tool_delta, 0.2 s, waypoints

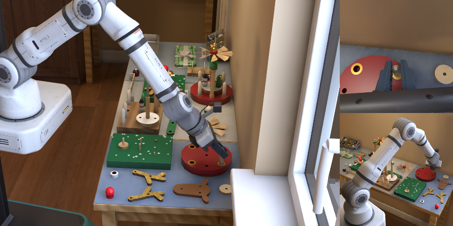R 183 982 1433, 65 76 8, 14 -1 -99, 13. Camera 1052, 1 51 86, 100 -2 0

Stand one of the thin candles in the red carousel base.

R498499502500498500496
